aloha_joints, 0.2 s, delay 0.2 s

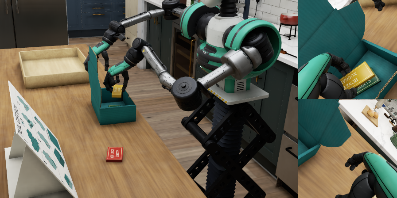R joints 26 94 -32 111 81 -42 14, 470 -400 974, 2 0 -100, 98 18 2, 69, tips 15 5 124, 24 89 125, 6 89 125, -10 40 66, -22 39 60. L joints 61 3 -69 98 26 -90 56, 441 -148 966, -1 0 -100, -94 35 1, 34, tips 16 -22 124, 23 -71 125, 7 -70 125, -10 -43 56, -22 -42 51. Torso joints 294. Base. Camera 821 1313 1552, -31 -87 -39, -94 33 2
[1.070, 0.059, -1.207, 1.708, 0.455, -1.579, 0.981, 0.35, 0.016, -0.022, 0.124, 0.023, -0.071, 0.125, 0.007, -0.070, 0.125, -0.010, -0.043, 0.056, -0.022, -0.042, 0.051, 0.445, 1.645, -0.550, 1.945, 1.419, -0.729, 0.244, 0.72, 0.015, 0.005, 0.124, 0.024, 0.089, 0.125, 0.006, 0.089, 0.125, -0.010, 0.040, 0.066, -0.022, 0.039, 0.060, 0.294, 0.000, 0.000, 0.000]

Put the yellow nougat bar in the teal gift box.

[1.013, 0.056, -1.288, 1.571, 0.389, -1.403, 0.993, 0.20, 0.019, -0.055, 0.113, 0.021, -0.054, 0.120, 0.006, -0.054, 0.120, -0.010, -0.044, 0.055, -0.022, -0.042, 0.051, 0.445, 1.646, -0.551, 1.945, 1.421, -0.727, 0.243, 0.72, 0.015, 0.005, 0.124, 0.024, 0.089, 0.125, 0.006, 0.088, 0.125, -0.010, 0.040, 0.066, -0.021, 0.039, 0.060, 0.294, 0.000, 0.000, 0.000]
